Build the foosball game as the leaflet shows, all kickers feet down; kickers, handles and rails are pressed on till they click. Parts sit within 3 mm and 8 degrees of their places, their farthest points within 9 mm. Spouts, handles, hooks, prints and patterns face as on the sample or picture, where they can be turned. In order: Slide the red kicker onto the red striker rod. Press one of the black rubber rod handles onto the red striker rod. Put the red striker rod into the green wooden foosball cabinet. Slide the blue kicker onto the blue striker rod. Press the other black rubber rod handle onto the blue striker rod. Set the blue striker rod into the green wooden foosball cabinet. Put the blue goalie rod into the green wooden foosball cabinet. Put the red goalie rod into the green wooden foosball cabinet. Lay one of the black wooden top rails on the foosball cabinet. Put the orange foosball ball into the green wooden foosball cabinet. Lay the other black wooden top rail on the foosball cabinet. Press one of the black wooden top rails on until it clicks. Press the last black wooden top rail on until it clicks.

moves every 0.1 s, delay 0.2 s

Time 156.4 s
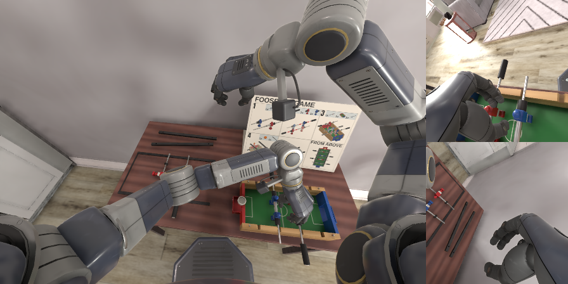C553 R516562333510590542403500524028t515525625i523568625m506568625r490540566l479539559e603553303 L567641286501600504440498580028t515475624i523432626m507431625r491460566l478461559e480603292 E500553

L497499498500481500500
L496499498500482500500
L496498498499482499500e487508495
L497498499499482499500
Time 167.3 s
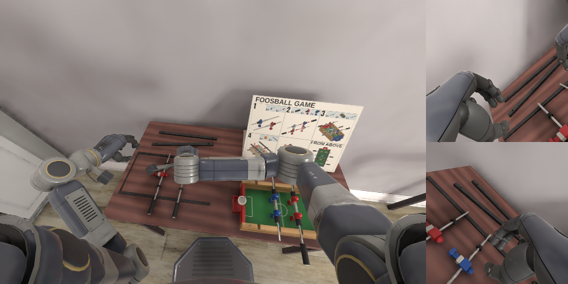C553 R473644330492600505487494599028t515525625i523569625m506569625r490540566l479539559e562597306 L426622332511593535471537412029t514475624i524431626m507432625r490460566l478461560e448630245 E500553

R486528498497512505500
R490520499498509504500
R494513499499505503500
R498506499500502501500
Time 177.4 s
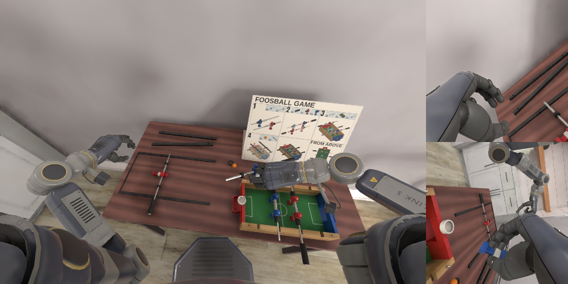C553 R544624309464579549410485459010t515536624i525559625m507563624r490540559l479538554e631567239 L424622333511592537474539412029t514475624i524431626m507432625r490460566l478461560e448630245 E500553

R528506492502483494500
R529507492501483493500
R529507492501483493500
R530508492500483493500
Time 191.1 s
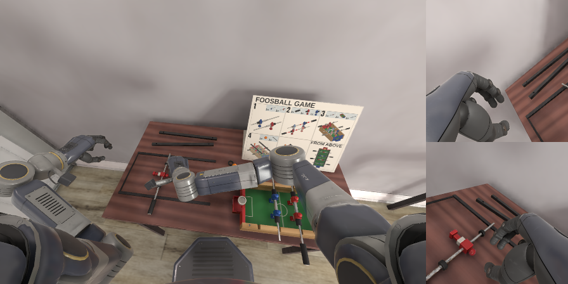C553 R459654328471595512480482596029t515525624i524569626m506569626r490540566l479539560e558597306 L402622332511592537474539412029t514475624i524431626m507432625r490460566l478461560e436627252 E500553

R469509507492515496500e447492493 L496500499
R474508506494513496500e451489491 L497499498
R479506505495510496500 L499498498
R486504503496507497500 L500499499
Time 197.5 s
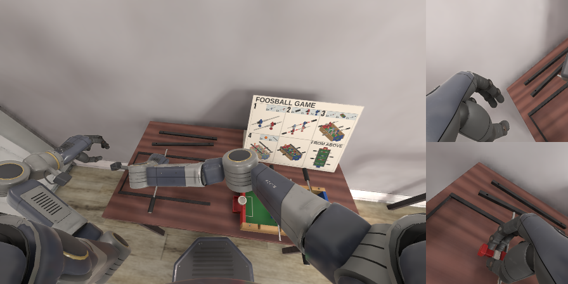C553 R440658332483598502511500599010t515533624i527555624m507561624r491540561l480538555e523592299 L399621332511592537474539412029t514475624i524431626m507432625r490460566l478461560e434627253 E500553

R502490499
R501494499
R501497499
hold
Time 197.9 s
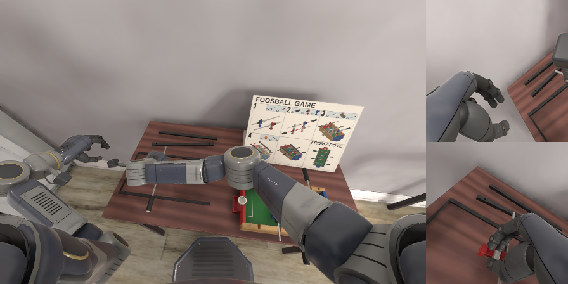C553 R440653332483598502511500599010t515533624i527555624m507561624r491540561l480538555e524591301 L399622332511592537474539412029t514475624i524431626m507432625r490460566l478461560e434627253 E500553

hold
B500500499
B497501493
B492504482
B487508468
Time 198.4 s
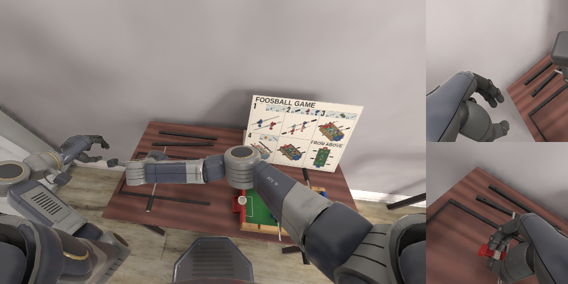C553 R440653332483598502511500599010t515533624i527555624m507561624r491540561l480538555e524591301 L399622332511592537474539412029t514475624i524431626m507432625r490460566l478461560e434627253 E500553

B482511456
B478513446
B475515438
B473517432
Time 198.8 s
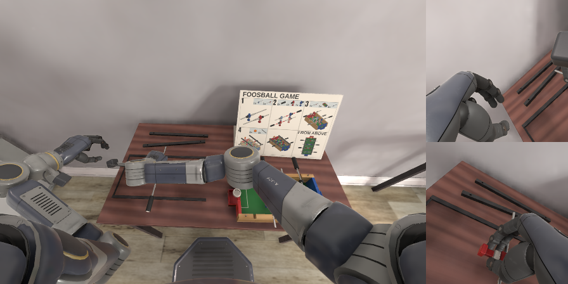C553 R440653332483598502511500599010t515533624i527555624m507561624r491540561l480538555e523591302 L399622331511592537474539412029t514475624i524431626m507432625r490460566l478461560e434627252 E500553

B472518428
B471518426
B471518427
B473517431
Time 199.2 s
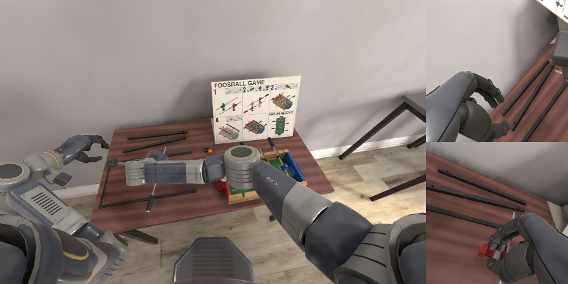C553 R440653332483598502511500599010t515533624i527555624m507561624r491540561l480538555e523591303 L399621332511592537474539412029t514475624i524431626m507432625r490460566l478461560e434627252 E500553

B475516437
B478513445
B482510455
B487508466
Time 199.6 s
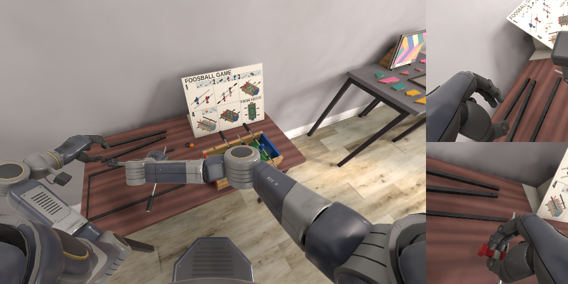C553 R440653333483598502511500599010t515533624i527555624m507561624r491540561l480538555e523591303 L399621332511592537474539412029t514475624i524431626m507432625r490460566l478461560e434627253 E500553

B491505479
B496502492
hold
hold
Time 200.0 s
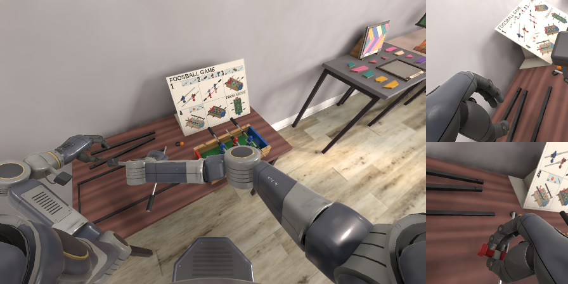C553 R440653333483598502511500599010t515533624i527555624m507561624r491540561l480538555e524591301 L399622332511592537474539412029t514475624i524431626m507432625r490460566l478461560e434627253 E500553

hold
hold
hold
R507498500500498499500
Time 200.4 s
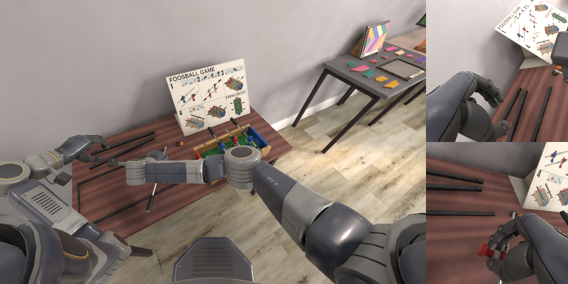C553 R440653332483598502511500599010t515533624i527555624m507561624r491540561l480538555e524591301 L399622332511592537474539412029t514475624i524431626m507432625r490460566l478461560e434627252 E500553

R514498503500496497500
R524496505500494495500
R533492506500492493500
R540487508500489492500e536496516
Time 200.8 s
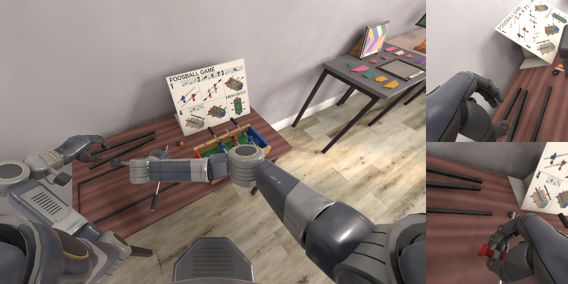C553 R444653333486599502507499600010t515533624i527555624m507561624r491540561l480538555e527591302 L399622332511592537474539412029t514475624i524431626m507432625r490460566l478461560e434627253 E500553

R545483509501487490500e540492516
R546480509501487489500e539490514
R545480508501488488500e537488512
R546483508502488488500e537487509
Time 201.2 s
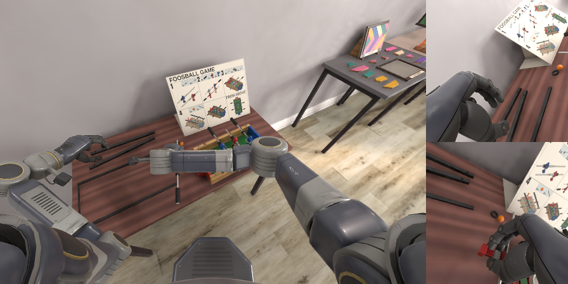C553 R463647337499600502490498599010t515533624i527555624m507561624r491540561l480538555e543590308 L399622332511592537474539412029t514475624i524431626m507432625r490460566l478461560e434627253 E500553

R547486509502487488500e539487506
R547493509502488489500e539489503
R545501509502489490500e538491500
R539510508502490491500e532496496
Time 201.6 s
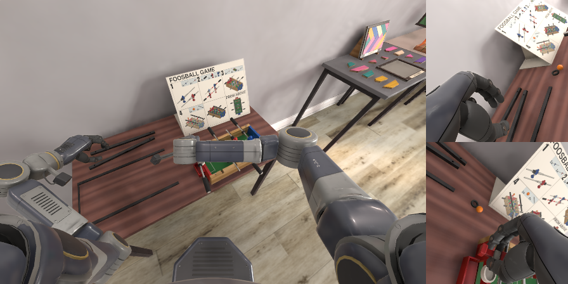C553 R483640342516598506470499596010t515533624i527555624m507561624r491540561l480538555e560585313 L399622332511592537474539412029t514475624i524431626m507432625r490460566l478461560e434627253 E500553

R531516506502492493500e525498495
R520518503501496496500
R512516502501498498500
R505513501
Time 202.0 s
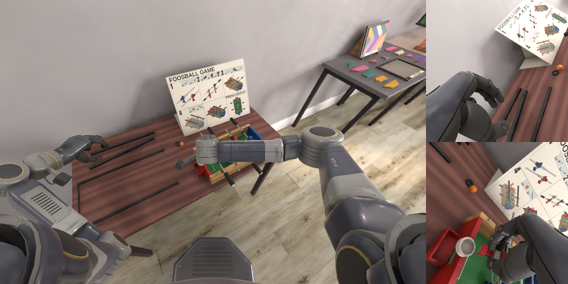C553 R499645346526596512458500591010t515533624i527555624m507561624r491540561l480538555e574582312 L399621332511592537474539412029t514475624i524431626m507432625r490460566l478461560e434627253 E500553

R502509500
hold
hold
hold
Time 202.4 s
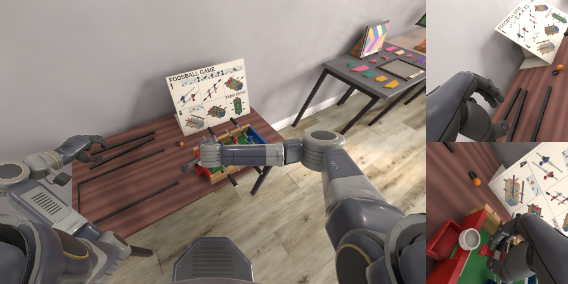C553 R501650347527595513457500590010t515533624i527555624m507561624r491540561l480538555e576585310 L399622332511592537474539412029t514475624i524431626m507432625r490460566l478461560e434627253 E500553

hold
hold
R500499499
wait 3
R500501498499499501500
R499503498499499502500
R498505498499499502500
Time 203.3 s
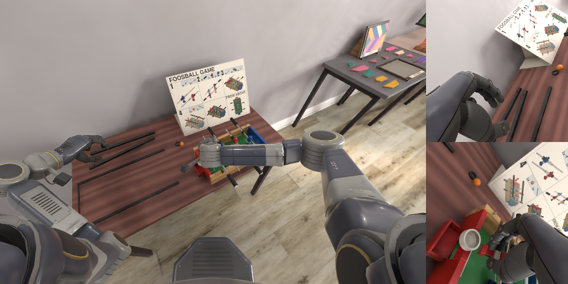C553 R501650347527595513457500590010t515533624i527555624m507561624r491540561l480538555e576585310 L399622332511592537474539412029t514475624i524431626m507432625r490460566l478461560e434627253 E500553

R497506497
R497507497
R497507497
R499506498
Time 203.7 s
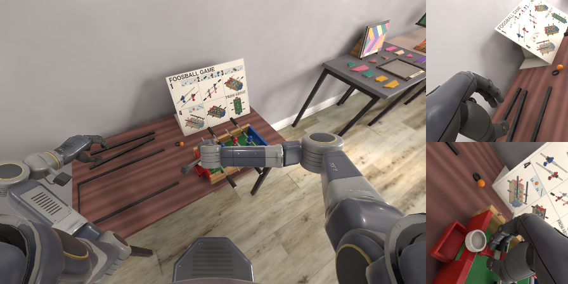C553 R499653346525596512455500589010t515533624i527555624m507561624r491540561l480538555e576586309 L399621332511592537474539412029t514475624i524431626m507432625r490460566l478461560e434627253 E500553

R500506499
R501505499
R501504498
hold
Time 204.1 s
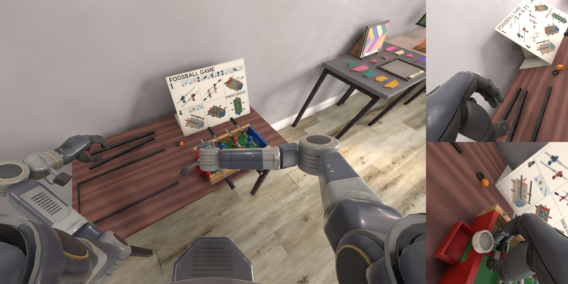C553 R499656346525596512455500590010t515533624i527555624m507561624r491540561l480538555e575588309 L399621332511592537474539412029t514475624i524431626m507432625r490460566l478461560e434627253 E500553

hold
hold
Rt502518494i497492497m499492497
Rt500499500i500499500m500499500
Rt500499500i500502500m500501500
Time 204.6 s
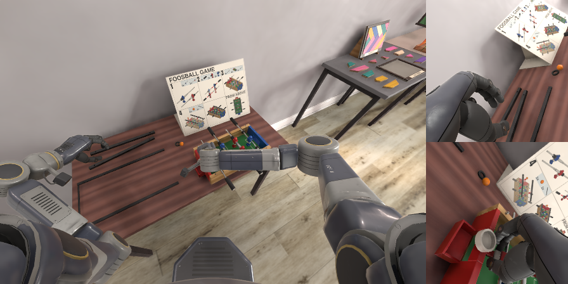C553 R499657345525596512455500590010t515533624i527555624m507561624r491540561l480538555e575588309 L399621332511592537474539412029t514475624i524431626m507432625r490460566l478461560e434627253 E500553

Rt500498500i500503500m500503500
Rt500498500i501504500m500504500
Rt500494500i502511500m500509500r500500501l500500501
Rt500493500i500512500m499507500r500500502l500500502
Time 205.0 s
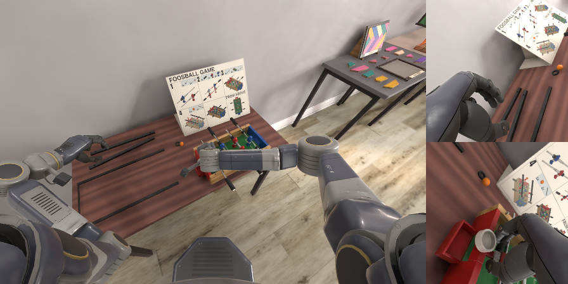C553 R499657345525596512455500589015t515529624i527557625m508563625r491540561l480538555e575588309 L399622332511592537474539412029t514475624i524431626m507432625r490460566l478461560e434627253 E500553

Rt500496500m499504500r499501503
Ri497504501r499501503l500500502
Ri497501501r500500502
Rr500500502l500500501
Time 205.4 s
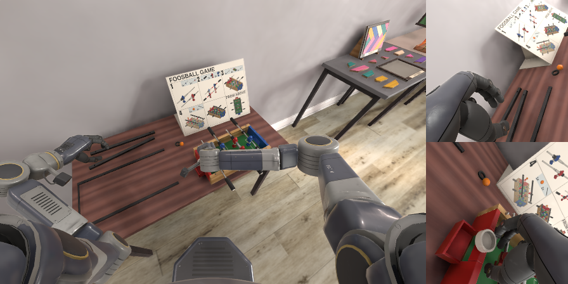C553 R499657345525596512455500589031t515524624i527569625m507570625r490540563l479538557e575588309 L399622332511592537474539412029t514475624i524431626m507432625r490460566l478461560e434627253 E500553

Rl500500501
Ri499500500
Rl500501501
hold
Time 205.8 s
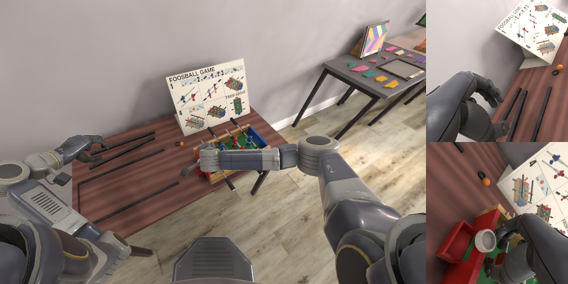C553 R499657345525596512455500589031t515524624i524570626m507570625r490540566l479538558e575588309 L399622332511592537474539412029t514475624i524431626m507432625r490460566l478461560e434627253 E500553

Rl500501501
hold
hold
hold
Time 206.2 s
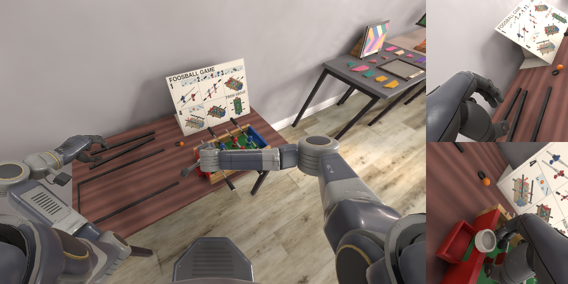C553 R499657345525596512455500589031t515524624i524570626m507570625r490540566l478539559e575588309 L399622332511592537474539412029t514475624i524431626m507432625r490460566l478461560e434627253 E500553

hold
hold
hold
hold
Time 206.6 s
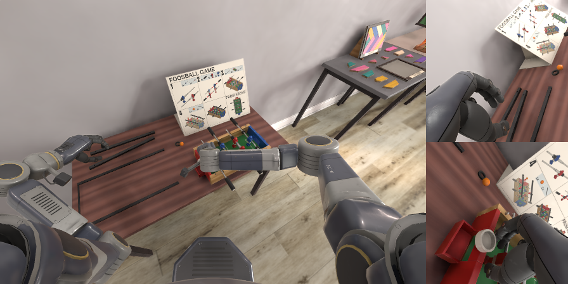C553 R499657345525596512455500589031t515524624i524570626m507570625r490540566l478539559e575588309 L399622332511592537474539412029t514475624i524431626m507432625r490460566l478461560e434627253 E500553

hold
hold
hold
hold
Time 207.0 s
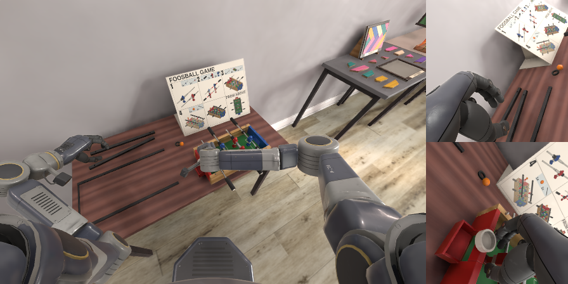C553 R499657345525596512455500589031t515524624i524570626m507570625r490540566l478539559e575588309 L399622332511592537474539412029t514475624i524431626m507432625r490460566l478461560e434627253 E500553

hold
hold
hold
hold
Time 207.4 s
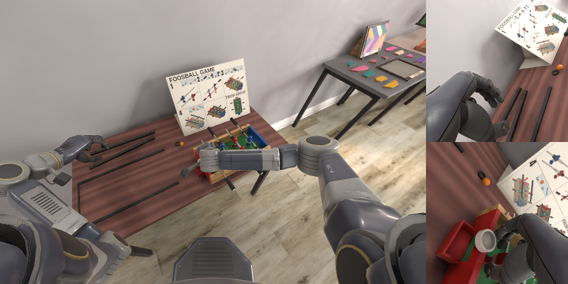C553 R499657345525596512455500589031t515524624i524570626m507570625r490540566l478539559e575588309 L399622332511592537474539412029t514475624i524431626m507432625r490460566l478461560e434627253 E500553

hold
L500502502499498500500t501498500i500501500m500501500
R500498499 L499506505498496500500
R500496499 L498511509497492500500i500501500
R500495499e500496502 L497515513495489499500
